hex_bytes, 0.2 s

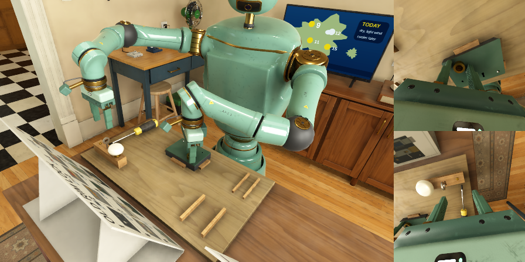R -296 423 672, -1 100 0, -78 -1 63, 60. L 0 499 601, 0 100 0, -24 0 97, 36. Base. Camera 551, 2 56 83, 100 -4 0

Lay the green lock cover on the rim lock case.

85280282A81B80280086C7FE802789800800800AB4800800800
